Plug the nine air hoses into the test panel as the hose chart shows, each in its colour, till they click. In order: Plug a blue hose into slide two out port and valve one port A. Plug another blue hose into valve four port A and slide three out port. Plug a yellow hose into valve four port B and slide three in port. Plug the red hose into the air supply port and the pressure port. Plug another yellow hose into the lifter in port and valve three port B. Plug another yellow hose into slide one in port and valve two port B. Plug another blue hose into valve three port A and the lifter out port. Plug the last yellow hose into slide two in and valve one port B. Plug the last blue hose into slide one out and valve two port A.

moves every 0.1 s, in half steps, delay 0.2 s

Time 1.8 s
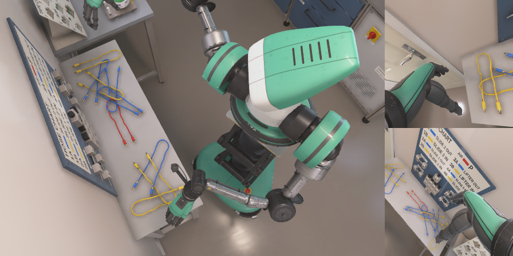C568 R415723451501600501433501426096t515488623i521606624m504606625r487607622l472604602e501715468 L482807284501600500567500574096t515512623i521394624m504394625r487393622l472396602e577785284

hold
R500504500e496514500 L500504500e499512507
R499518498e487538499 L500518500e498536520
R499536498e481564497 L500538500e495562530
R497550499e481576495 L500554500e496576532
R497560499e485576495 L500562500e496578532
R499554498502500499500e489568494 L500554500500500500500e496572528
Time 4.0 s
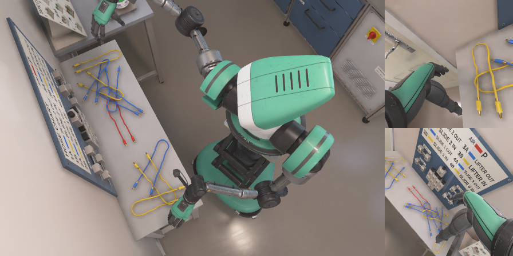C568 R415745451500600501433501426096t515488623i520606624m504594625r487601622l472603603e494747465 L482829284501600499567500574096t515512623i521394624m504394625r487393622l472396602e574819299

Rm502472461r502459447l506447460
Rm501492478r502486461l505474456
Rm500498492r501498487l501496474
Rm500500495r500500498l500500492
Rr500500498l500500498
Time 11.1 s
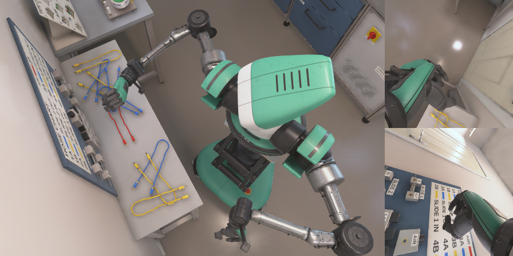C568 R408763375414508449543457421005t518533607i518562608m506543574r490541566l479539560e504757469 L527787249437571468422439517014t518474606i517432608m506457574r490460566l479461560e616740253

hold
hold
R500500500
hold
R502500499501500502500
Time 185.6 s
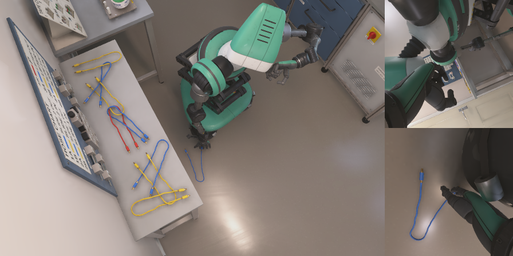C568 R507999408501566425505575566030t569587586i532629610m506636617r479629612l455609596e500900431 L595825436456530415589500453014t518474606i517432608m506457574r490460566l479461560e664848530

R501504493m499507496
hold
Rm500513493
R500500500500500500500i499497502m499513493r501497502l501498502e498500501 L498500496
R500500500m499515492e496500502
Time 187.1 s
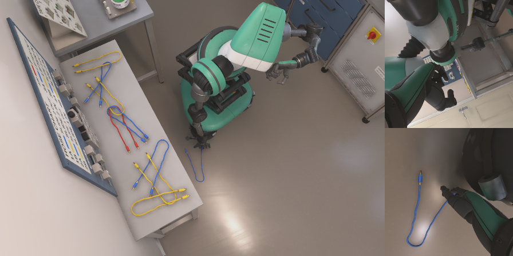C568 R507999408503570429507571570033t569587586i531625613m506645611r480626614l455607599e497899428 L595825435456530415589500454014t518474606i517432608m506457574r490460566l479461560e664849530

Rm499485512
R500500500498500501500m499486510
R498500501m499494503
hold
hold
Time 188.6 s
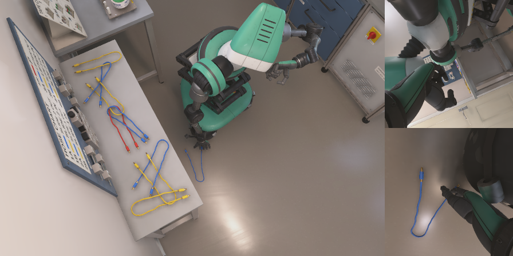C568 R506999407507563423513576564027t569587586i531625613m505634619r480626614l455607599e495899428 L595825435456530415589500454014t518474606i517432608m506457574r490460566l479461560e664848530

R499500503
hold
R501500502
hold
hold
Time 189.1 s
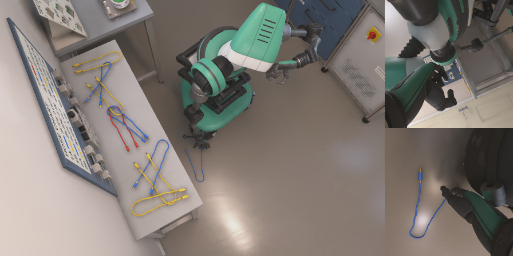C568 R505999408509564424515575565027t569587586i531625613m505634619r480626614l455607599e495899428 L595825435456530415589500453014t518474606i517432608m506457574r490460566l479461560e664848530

hold
Ri501506496m500506496r499506496l499505496
hold
hold
Ri500501499
hold
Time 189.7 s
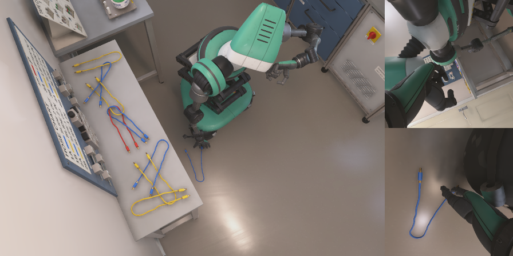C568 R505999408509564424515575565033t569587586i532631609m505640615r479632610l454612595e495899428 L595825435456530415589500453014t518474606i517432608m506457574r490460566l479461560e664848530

hold
R500500500
R498504496
R498506494
R498506494
R497504497501500502500
hold
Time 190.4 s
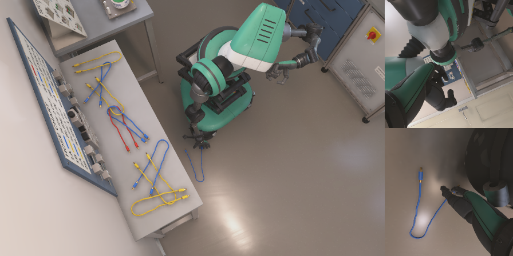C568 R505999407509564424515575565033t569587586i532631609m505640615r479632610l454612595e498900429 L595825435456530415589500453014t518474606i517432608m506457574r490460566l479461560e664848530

hold
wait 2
R501500502
R502502504
R500504506
R500504504
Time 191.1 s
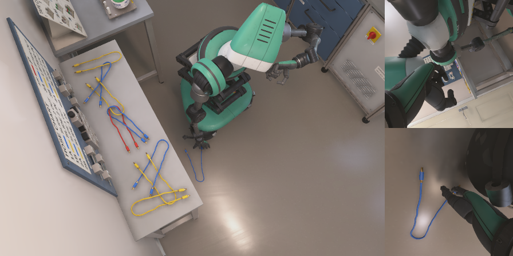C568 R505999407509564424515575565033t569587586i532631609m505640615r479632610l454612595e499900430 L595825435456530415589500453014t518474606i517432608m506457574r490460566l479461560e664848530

Rm501502498
R500502500m501504497
Rm501505496
Rm502506496
Rm502507495
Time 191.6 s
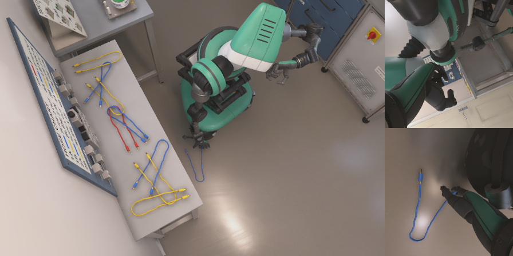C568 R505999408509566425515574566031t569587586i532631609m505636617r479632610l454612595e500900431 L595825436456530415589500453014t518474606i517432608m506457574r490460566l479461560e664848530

R501502502m502508494
R502502504
R502504506m502509493
hold
Rm503511491
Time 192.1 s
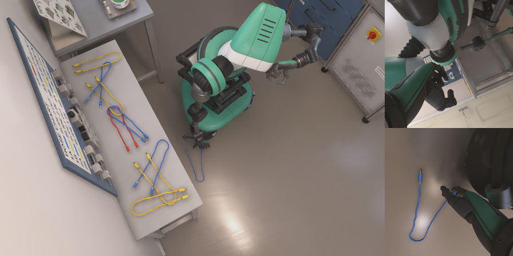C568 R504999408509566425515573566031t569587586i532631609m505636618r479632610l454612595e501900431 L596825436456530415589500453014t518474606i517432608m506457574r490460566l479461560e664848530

R503502501494500502500m503513490
Rm503514489
Rm504515488
Rt502497502m501505497
Rt510475513i497500499m501503496r501500499
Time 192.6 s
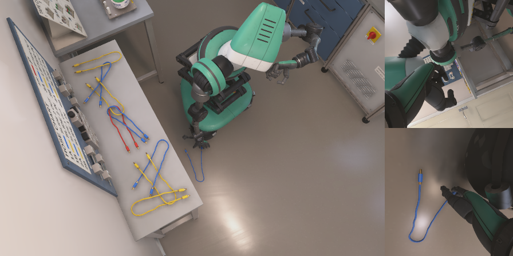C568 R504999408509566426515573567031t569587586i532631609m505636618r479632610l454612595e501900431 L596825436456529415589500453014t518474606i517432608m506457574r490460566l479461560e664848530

Rt502437528i493499499m500500495r503503497l502503499
Rt473407528i491499498m500498492r506500497l507506496
Rt440403507i492499499m500498493r507500496l510509493
Rt446438496i496500499m500500494r505496498l512509491
Rt469468487i496499500m501501495r503499497l508506494
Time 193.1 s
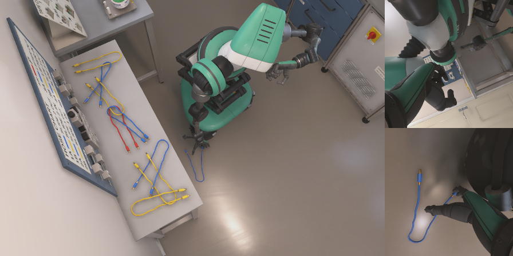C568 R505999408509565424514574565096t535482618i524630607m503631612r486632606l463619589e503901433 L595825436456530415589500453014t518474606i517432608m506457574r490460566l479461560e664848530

Rt491490492i496499500m502499496l505503497
Rt500495495i495499501m502499497
Rt496498497m503499498l501501498
Rt497499498i496499501
hold
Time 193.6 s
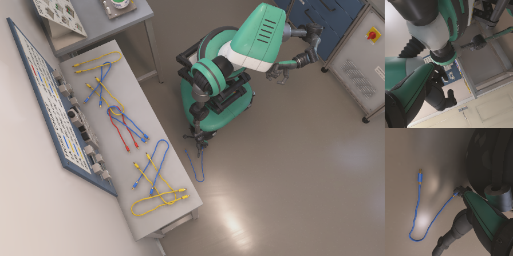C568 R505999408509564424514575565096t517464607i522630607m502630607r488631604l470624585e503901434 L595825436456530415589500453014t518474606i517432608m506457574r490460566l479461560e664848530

Ri496499500m504501500l500500501
Ri495499501
R498500501501500502500m504502501
R501500502500500504500i495498501m505502501l500500499
R501502502500500506500i495498500
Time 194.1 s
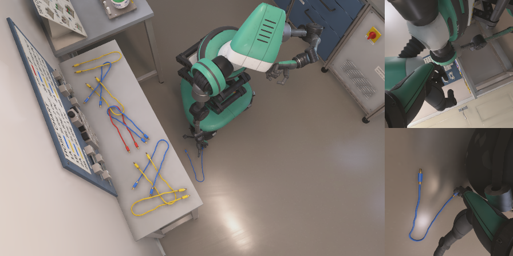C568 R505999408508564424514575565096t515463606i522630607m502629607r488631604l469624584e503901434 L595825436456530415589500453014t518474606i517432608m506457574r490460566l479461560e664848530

R503502501499500509500m506502500e521502509
R504502500500500511500m507503499e526502511
R507502497498500512500i495500499m508504499e527504513
R507502497498500510500i495501499m509505499e523504514
Rm509506499e518502512
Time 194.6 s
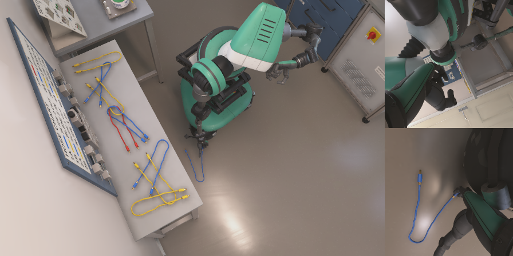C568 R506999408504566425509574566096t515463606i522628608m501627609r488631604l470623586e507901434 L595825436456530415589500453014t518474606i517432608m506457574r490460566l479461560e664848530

R502498499i494501499m510506498
Ri493501499
Rm511507497
hold
Ri492500499m512507497
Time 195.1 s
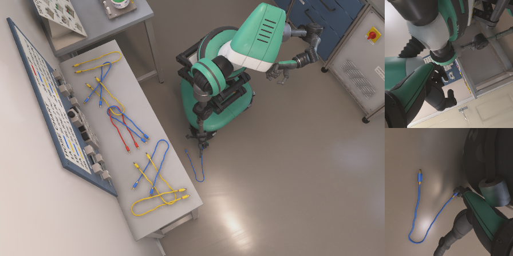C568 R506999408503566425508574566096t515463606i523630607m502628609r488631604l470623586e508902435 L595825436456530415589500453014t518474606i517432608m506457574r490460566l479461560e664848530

hold
Ri491500499m513508496
hold
Ri490500499m514508496
Ri490500499
Ri489500499m515508495
Rm515509495
hold
Ri488500499m516509495
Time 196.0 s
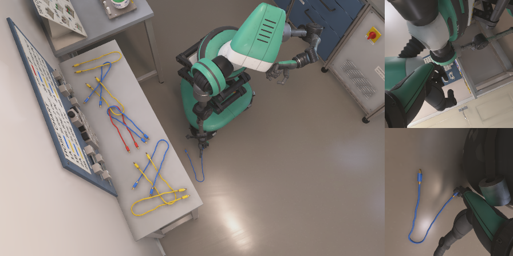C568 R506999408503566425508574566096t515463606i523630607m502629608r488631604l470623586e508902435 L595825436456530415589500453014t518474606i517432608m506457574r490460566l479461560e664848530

Ri488499499
Rm517509495
Ri487499499
Rm518509494
Ri486499499
Ri486498499m519509494
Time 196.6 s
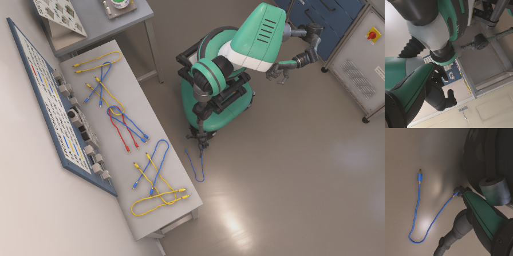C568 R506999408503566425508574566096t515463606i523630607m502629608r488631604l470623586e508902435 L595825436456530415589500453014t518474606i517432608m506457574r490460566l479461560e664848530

hold
Ri485498500m520509494
hold
Ri484497500
Rm521510494
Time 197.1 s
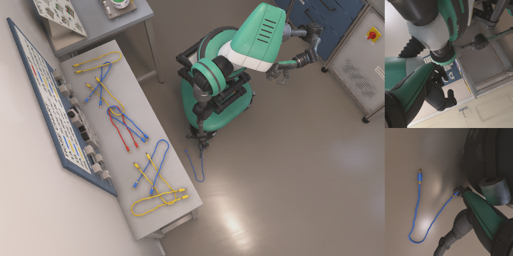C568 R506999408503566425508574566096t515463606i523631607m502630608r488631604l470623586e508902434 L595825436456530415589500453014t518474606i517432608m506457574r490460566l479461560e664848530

hold
Ri483497499m522510493
Ri483496500
Rm523510493
Ri482496500
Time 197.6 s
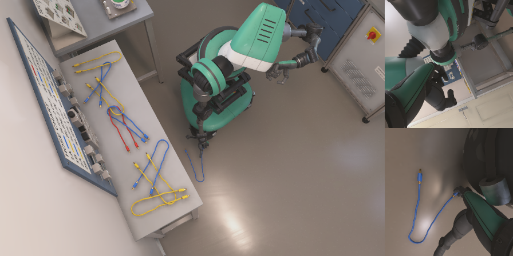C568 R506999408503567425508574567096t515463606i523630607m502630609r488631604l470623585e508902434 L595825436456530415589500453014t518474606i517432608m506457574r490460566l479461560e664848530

Rm524510493
Rm524510492
Ri481495500m525510492
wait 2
R497498503i480495500
R488498507497502503500m525511492
R477498512498504505500i480494500e489500505
R473498513498504505500m526511491e476498495
R486496508i480493500e471496486
R506492498495496504500e473494481
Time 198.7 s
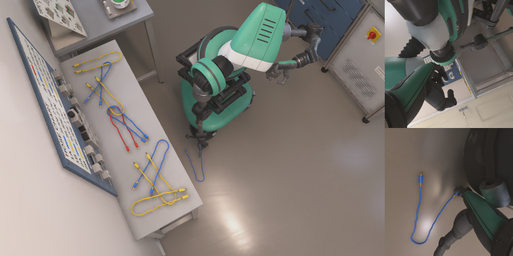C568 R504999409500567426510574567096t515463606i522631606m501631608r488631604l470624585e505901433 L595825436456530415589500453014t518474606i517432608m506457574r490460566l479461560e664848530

R518488492i480492501m526507492e475494480
R523488493497494503500i480491502m525502495e479492481
R517490495i491500498m511495501e486494486
R510494498500496500500i506505498m488492507
R504496498i509506498m483491508
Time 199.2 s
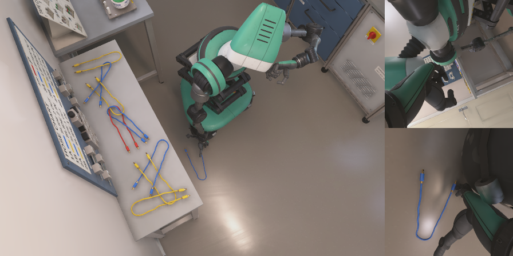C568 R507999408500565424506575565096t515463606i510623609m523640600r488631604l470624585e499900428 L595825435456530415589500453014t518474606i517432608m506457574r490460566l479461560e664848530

Ri510506498m486492506
Rm493493504
Ri503503498m497496502
hold
R504494494500498500500i501500500
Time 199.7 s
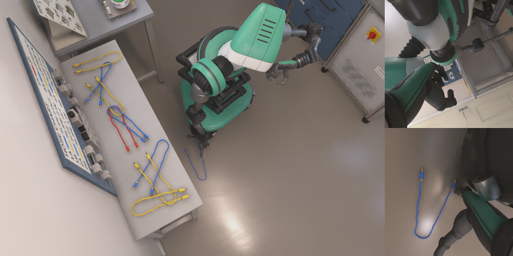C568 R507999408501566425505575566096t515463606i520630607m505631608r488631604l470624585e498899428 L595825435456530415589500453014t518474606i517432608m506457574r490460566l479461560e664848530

R508486488500492500500
R514480481498484501500
R517480482498476501500
R517482484500472500500
R514488488500472500500
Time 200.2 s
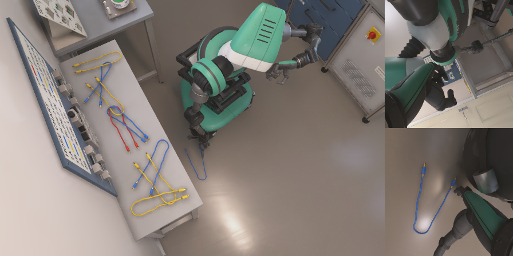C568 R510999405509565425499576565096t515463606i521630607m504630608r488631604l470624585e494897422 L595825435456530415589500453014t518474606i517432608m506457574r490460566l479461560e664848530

R510494494500482500500
hold
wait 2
Rt504503502i501501499
Rt527521511i504506497m500505500r499501500
Rt554557510i508509494m501515498r497506498l496501499
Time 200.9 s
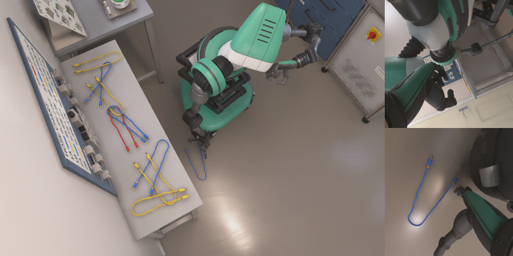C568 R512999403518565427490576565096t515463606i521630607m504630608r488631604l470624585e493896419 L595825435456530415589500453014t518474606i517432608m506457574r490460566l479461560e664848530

Rt557590492i510513489m501522493r493512494l491501498
Rt530599471i509508492m501518491r491512493l485500498
Rt502570471i505506493m501509495r493510492l488500498
Rt490535484m501504497r496505495l491500497
Rt491513495m500502498l495500497
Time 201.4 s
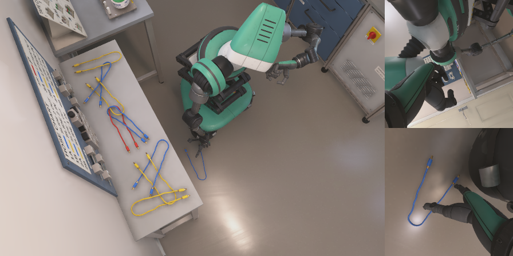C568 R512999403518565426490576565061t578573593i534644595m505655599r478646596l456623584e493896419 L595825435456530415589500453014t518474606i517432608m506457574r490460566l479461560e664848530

Rt496505498m500501499
Rt497503498i499494507m500495506r500495506l499497502
Ri499488513m500489512r501489512l501493507
Ri499487513m500489511r501489511l501494506
Ri498485512m500487511r502488511l501495504
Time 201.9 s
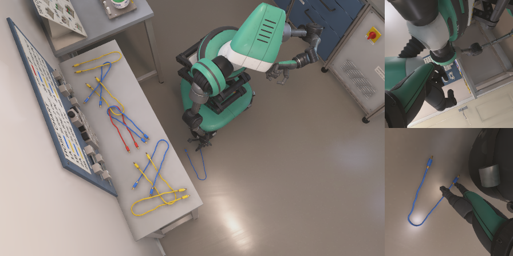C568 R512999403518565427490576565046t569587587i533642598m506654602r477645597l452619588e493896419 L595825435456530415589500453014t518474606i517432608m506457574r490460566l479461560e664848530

Ri499495504m500486510r501492507l501496503
Ri499494504m500493506r501493505l501495503
Ri500499501m500498502r500500499l499503497
Ri500497502m500496503r500498502l498507494
Rt498502500i499495503m500492505r501493505l499505495
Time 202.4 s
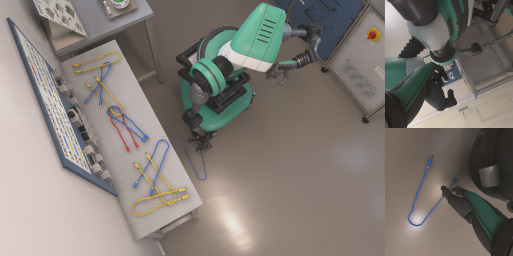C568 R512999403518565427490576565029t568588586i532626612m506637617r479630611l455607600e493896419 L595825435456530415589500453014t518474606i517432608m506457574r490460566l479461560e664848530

Rt495503499i499492505m500489506r501489507l500500499
Rt495504499i499491505m500490505r501490505l501498501
Ri499492504m500491504r501492504l500500499
Rt504497501i501506497m500508496r500505497l500499500
Rt505496501l500500499
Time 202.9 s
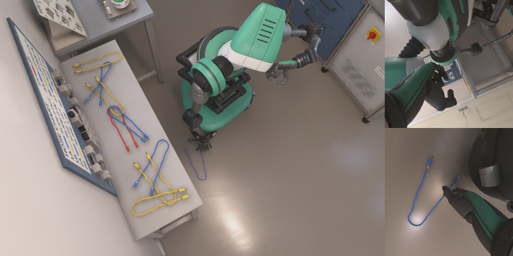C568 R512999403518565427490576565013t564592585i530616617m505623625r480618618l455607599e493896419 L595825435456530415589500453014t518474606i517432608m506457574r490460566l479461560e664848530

Rl500500499
Ri500502498l500501498
Rl500500499
Rl499502497 B499500500
Rl500500499 B492498500
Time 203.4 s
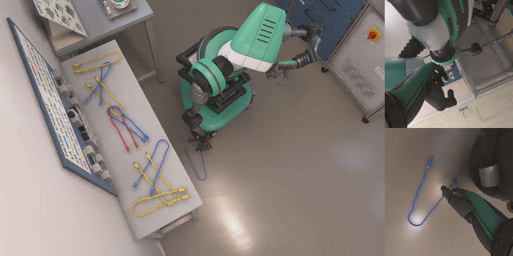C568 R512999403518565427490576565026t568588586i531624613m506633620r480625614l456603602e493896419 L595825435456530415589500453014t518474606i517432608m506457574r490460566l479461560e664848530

Rl500501498 B481496500
R500498500l499504496 B474494500
B479495500
hold
Rl499503497
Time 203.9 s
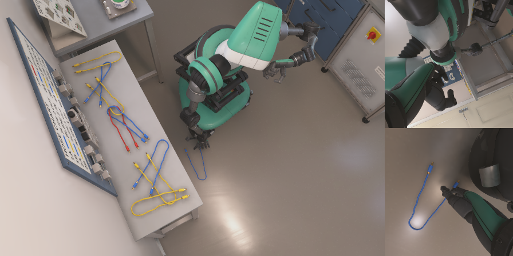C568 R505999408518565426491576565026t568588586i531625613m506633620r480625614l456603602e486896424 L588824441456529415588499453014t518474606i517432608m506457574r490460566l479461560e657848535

Rl500500499
Rl499503497
Rl500501499
Rl499504496
Rl499504496
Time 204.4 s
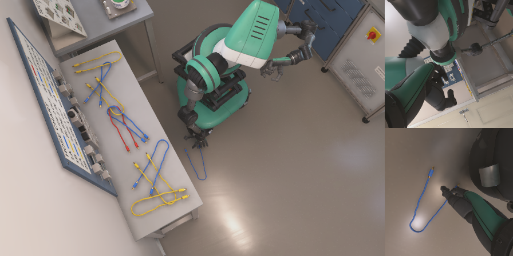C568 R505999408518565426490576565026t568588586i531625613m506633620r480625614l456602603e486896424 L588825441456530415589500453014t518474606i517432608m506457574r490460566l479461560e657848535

hold
Rl499503497
Rl500500499
Ri500498501m500498501r500498502l498508493
R502504506500498500500l499504496
R506508510500496500500i500498501r500498501l499504496
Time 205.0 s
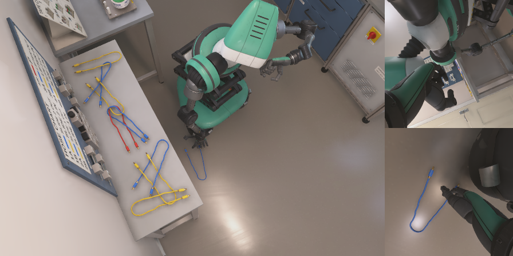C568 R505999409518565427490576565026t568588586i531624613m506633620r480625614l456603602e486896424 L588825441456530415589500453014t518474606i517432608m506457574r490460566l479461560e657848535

R509512511500496500500m500499500l499504496
R508512508500496500500l499505496
R505512507
R500510506l499504496
R498508505l499504496
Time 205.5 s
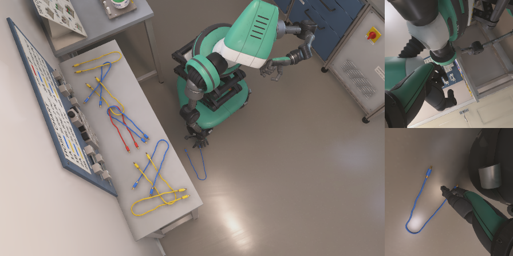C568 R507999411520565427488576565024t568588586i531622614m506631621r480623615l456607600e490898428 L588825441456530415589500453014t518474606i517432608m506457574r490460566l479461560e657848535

hold
hold
Ri500499501m500499501r500499501l498508493
Rt499501500i499497502m500497502r500497502l498507494
R500500500t497502499i499495503m500495503r500495503l499504496
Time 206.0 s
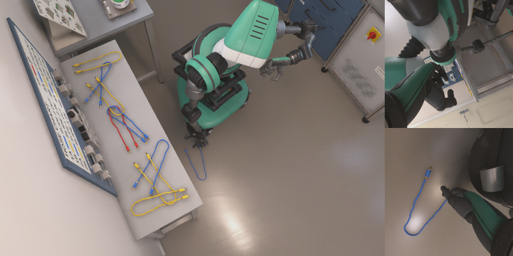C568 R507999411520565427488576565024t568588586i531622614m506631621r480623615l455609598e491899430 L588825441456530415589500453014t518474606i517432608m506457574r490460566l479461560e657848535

R500506500t496503499i499494503m500493503r501494503l500500499
R499508503t495504498i499493503m500492503r501493503l500499500
R499508503t495503498i499494503m500493503r501494502
R499506503t504497501i501507497m500508496r499507496l501494503
Rl501495502
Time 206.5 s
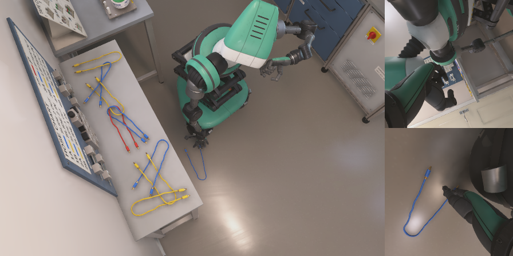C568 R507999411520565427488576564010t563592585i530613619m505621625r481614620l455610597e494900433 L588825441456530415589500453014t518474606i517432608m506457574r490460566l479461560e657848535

Ri501508496l501497501
Rl500499499
Rl500499499
Rl499502497
R500500500l499504496
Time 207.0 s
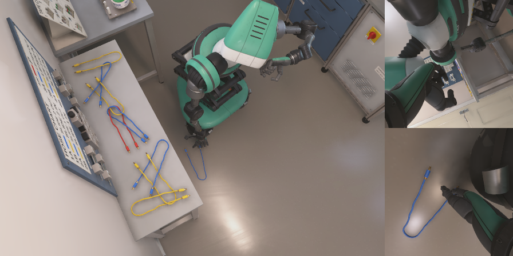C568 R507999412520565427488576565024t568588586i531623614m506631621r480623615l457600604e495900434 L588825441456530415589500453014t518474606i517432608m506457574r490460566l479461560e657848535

R500502500l499505496
R499506503499500498500l499503497
R500508504l500500499
R498508505500500500500l499503497
R501504502m500505498l499504496e532506519
R499502498496500502500m500508496l499505496
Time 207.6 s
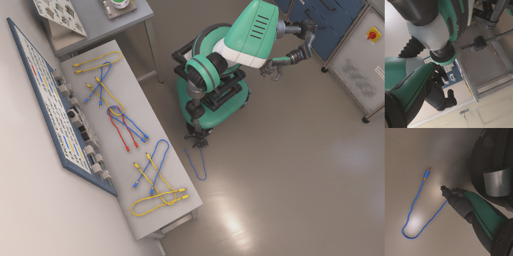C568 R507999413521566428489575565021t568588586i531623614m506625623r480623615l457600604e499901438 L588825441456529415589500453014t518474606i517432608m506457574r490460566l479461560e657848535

Rm501514494l500500499
Rm501515493l499503497
R502498495m502517492l500500499
Rm502519490l499505496
Rm501510495l499504496
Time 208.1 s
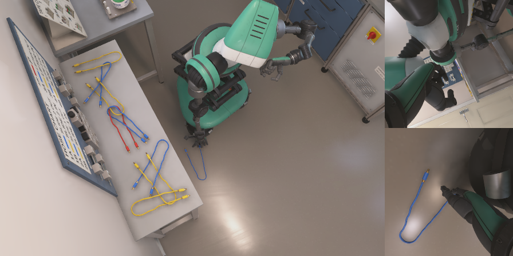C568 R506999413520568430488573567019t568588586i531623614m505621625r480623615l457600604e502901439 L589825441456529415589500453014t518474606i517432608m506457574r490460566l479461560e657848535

Rt504494503i499501499l499505496
Rt511467517i497503497m500509494r501501499l499504496
Rt498430530i493505495m500510491r503504496l502508495
Rt465403525i492506494m499511486r505507492l506514491
Rt442410505m500507487r506506491l510520484
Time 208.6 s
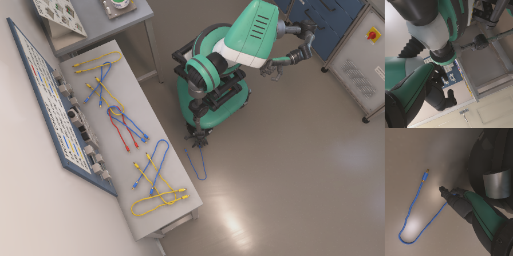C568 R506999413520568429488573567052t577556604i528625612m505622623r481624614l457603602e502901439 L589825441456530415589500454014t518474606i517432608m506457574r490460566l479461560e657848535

Rt450443492i497503497m500505490r504504493l509517485
Rt473473487i496501499m501503494l506510490
Rt494491493i495500500m502504496l503504495
Rt496497495i495499500m503503496
Rt495499497m503503497
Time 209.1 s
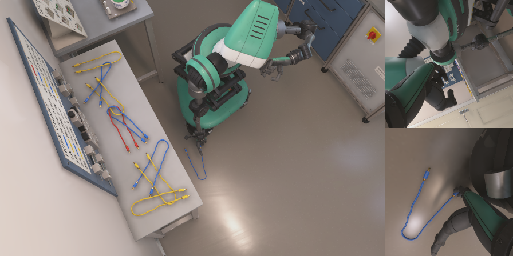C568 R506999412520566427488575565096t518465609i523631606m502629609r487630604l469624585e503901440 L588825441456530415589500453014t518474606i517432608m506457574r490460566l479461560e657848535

Rt497500499i495498501m504503498l500501499
Rm504503499
Ri494498501
Rm505504499
Ri493498501
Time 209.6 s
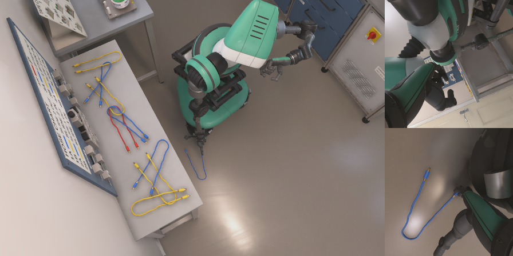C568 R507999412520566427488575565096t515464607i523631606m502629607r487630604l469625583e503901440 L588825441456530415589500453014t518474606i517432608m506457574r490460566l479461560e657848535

Ri493497501m506504499
hold
Ri492497501
Rm507504498
Rm507504499
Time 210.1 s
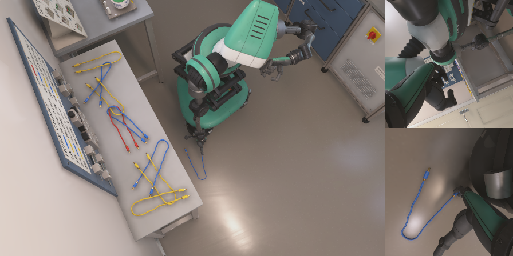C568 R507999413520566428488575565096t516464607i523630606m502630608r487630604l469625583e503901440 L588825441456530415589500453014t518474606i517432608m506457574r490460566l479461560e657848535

Ri491497502m508504499 L498512496497500497500
L495532489494502492500
Ri490497501m509505498 L495552483490502487500
Ri490497501 L493562479487502484500
L493570477486502482500
Rm510505497 L489576474485502480500
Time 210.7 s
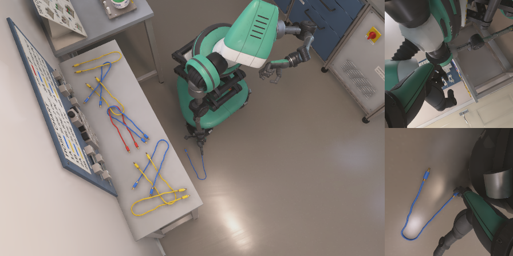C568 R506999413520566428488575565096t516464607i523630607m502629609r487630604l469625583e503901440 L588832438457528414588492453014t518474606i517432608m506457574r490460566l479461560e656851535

Ri489497500 L489584472485502478500
Rm511506497 L489588472482504477500
L487594473481504475500
Ri488497501 L487600473481504475500
Rm512506496 L489578479485502480500
